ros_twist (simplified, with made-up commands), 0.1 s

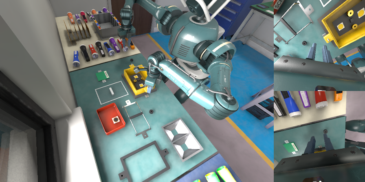R 351 -253 134, 0 -1 -100, -100 0 0, 29. L 386 153 115, 0 0 -100, -75 -66 0, 22. Base. Camera 677 506 690, -30 -52 -80, -90 44 5

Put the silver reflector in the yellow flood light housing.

right_twist: {linear: {x: 0.000, y: 0.000, z: 0.000}, angular: {x: 0.00, y: 0.00, z: 0.00}}
right_gripper: {position: 0.029}
left_twist: {linear: {x: -0.031, y: 0.234, z: 0.000}, angular: {x: -0.01, y: -0.01, z: 0.72}}
left_gripper: {position: 0.022}
cmd_vel: {linear: {x: 0.000, y: 0.000}, angular: {z: 0.00}}
